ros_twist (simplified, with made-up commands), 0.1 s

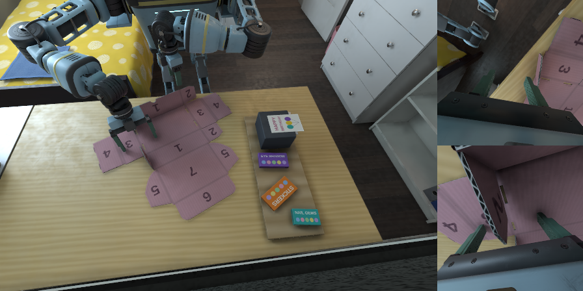R 607 -219 17, 31 11 -95, -32 95 0, 109. L 360 -52 79, 1 0 -100, 94 33 1, 63. Base. Camera 1057 -25 653, -50 12 -86, 21 98 2

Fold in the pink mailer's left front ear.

right_twist: {linear: {x: -0.001, y: 0.003, z: -0.014}, angular: {x: 0.00, y: 0.00, z: 0.00}}
right_gripper: {position: 0.110}
left_twist: {linear: {x: -0.026, y: 0.009, z: -0.153}, angular: {x: 0.00, y: 0.00, z: 0.00}}
left_gripper: {position: 0.063}
cmd_vel: {linear: {x: 0.000, y: 0.000}, angular: {z: 0.00}}
